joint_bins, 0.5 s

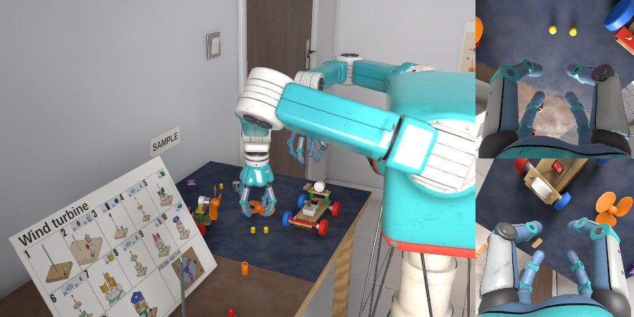R joints 67 68 -59 133 90 -92 91, 338 -240 159, -1 1 -100, 97 -24 -1, 47, tips 0 -30 123, 30 0 123, 0 30 123, -30 0 123. L joints 108 21 -106 88 -70 59 -37, 428 3 101, 0 0 -100, -43 -90 0, 45, tips 0 29 123, 29 0 123, 0 -29 123, -29 0 123. Torso joints 422. Base. Camera 163 1103 689, 25 -89 -37, -96 -27 -1

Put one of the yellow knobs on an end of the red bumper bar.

128 128 128 128 127 128 127 97 128 128 128 128 128 128 128 128 128 128 128 128 111 92 132 70 131 138 102 90 128 128 128 128 128 128 128 128 128 128 128 128 128 128 128 128
